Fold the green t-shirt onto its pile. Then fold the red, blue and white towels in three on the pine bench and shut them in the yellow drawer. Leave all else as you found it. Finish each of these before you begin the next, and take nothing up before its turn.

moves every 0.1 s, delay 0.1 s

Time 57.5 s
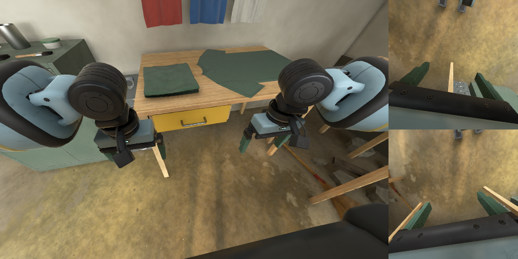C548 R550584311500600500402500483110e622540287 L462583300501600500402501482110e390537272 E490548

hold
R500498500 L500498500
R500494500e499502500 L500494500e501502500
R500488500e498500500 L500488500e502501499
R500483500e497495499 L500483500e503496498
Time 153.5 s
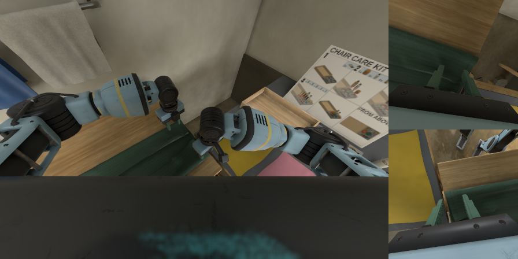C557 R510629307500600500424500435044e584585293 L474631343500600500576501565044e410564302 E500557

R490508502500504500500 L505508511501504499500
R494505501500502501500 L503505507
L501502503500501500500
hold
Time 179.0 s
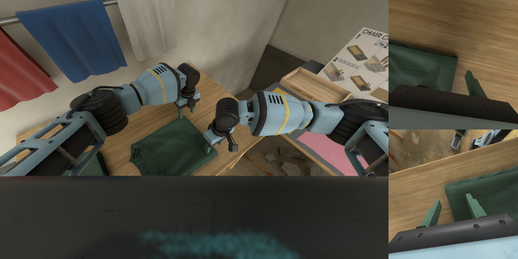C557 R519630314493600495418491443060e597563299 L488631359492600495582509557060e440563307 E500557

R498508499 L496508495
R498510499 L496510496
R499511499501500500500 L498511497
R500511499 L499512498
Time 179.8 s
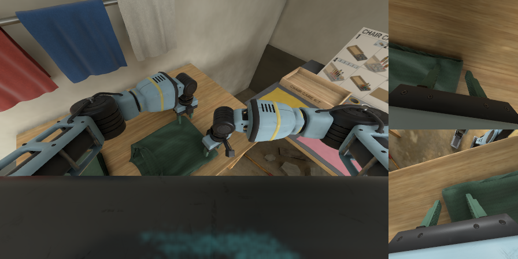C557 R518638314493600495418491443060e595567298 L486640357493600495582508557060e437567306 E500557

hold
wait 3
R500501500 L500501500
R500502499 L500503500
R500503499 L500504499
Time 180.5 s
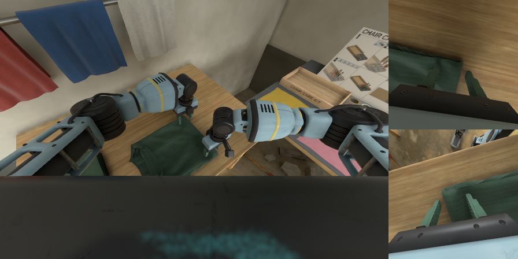C557 R518639314493600495418491443060e595567298 L486640357493600495582508557060e437568306 E500557

R500503500 L500504499
R500503500 L500503500
R500503500 L500504500
hold
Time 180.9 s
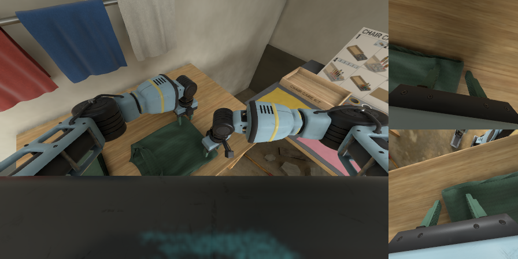C557 R518640314493600495418491443060e595568298 L486642357493600495582508557060e437568305 E500557

R500502500500500500493 L499503500500500500493
hold
hold
R500502501
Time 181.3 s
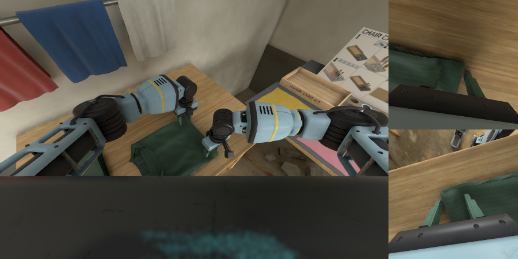C557 R518640314492600495418491443053e595568298 L486642357493600495582509557053e438569305 E500557

R500503501500500499493 L501503501500500499493
hold
hold
hold
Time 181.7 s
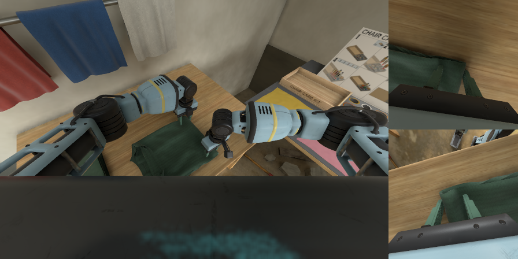C557 R518640314493600495418491443046e594568299 L486642357493600495582509557046e438569305 E500557

R502503501500500500493 L501503501500500499490
L501503501500500499490
R502503501500500499490 L501503501501500500495
R501503501500500499490 L500503501501500500492
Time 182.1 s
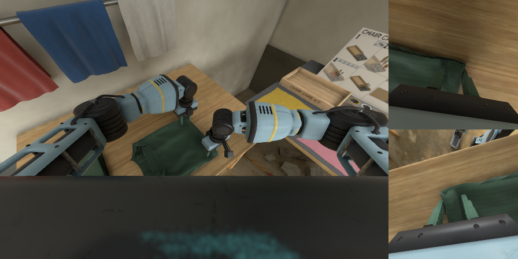C557 R518640314492600495418490443040e595568298 L486642357493600495582509557037e438569306 E500557

hold
L500503501500500499492
R502503501
L500503501500500499504
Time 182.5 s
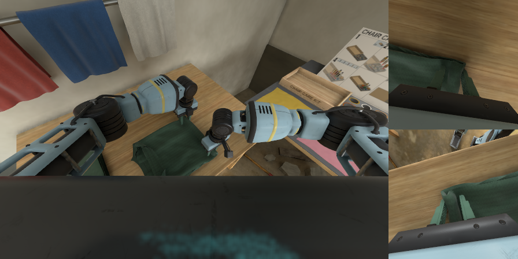C557 R518640314492600494418490443031e594568298 L486642357493600495582509557036e438568306 E500557

R502503501501500499494 L500503500500500500504
L500503500500500500490
R502503501500500499493
hold
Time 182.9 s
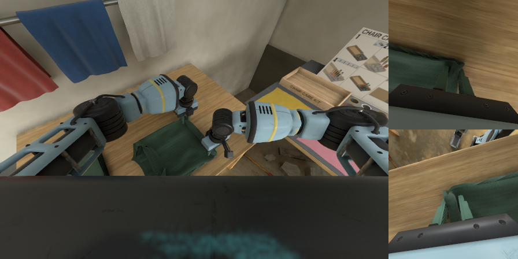C557 R518640314492600495418491443026e594568298 L486642357493600495582509557023e438568306 E500557

R500500501500500500500 L500501501
hold
hold
L500502500500500500503
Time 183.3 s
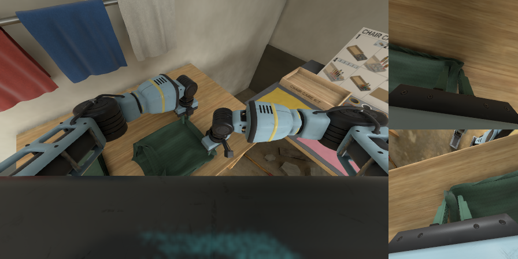C557 R518640314492600495418490443024e594568298 L486642357493600495582509557022e438568305 E500557

hold
hold
L499501500500500500497
hold
